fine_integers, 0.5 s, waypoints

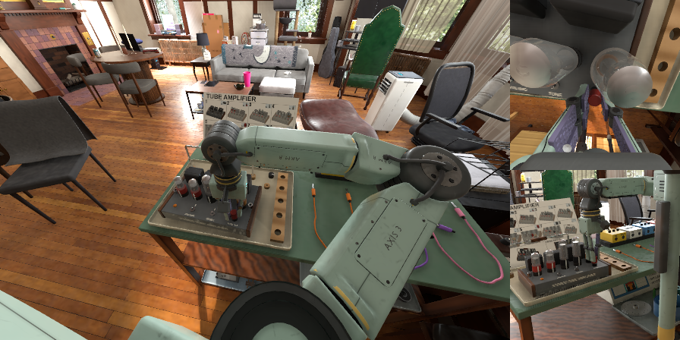R 482 177 97, 0 0 -100, 26 -96 0, 19. Base. Camera 234 26 537, 69 23 -69, 32 -95 0
48162,17740,9749,31123,4172,39,1912,0,0,0

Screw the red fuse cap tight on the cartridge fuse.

48128,17834,9649,30038,-9094,33,1346,-18,-10,1
